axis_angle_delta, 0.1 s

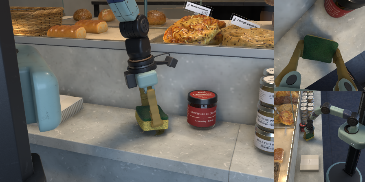R 204 -358 40, -3 -17 -99, -98 17 0, 85. Camera -483 -36 362, 87 -36 -33, -39 -92 -2

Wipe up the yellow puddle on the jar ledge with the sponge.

position: -0.5 -2.9 -1.1; rotation: -0.95 0.30 -0.13 0.1; gripper: 8.4
